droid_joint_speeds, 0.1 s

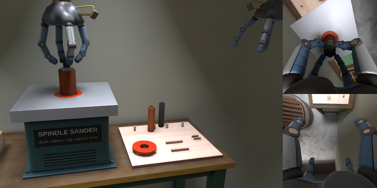R joints 36 79 -83 104 -98 93 -78, 674 -78 382, 2 11 -99, 81 -59 -5, 195, tips 0 -110 179, 109 0 179, 0 109 179, -109 0 179. L joints 85 83 -90 91 83 -90 33, 578 681 348, 0 -1 -100, -89 -45 0, 55, tips 0 37 178, 37 0 179, 0 -37 179, -38 0 179. Torso joints 486. Base. Camera -255 510 475, 95 -10 -29, -10 -99 2

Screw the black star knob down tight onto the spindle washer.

[0.00, 0.00, 0.00, 0.00, 0.00, 0.00, 0.00, 0.00, 0.000, 0.000, 0.000, 0.000, 0.000, 0.000, 0.000, 0.000, 0.000, 0.000, 0.000, 0.000, -0.01, -0.05, 0.05, -0.01, -0.05, -0.05, 1.78, 0.72, 0.000, 0.000, 0.000, 0.000, 0.000, 0.000, 0.000, 0.000, 0.000, 0.000, 0.000, 0.000, 0.000, 0.000, 0.000, 0.00]
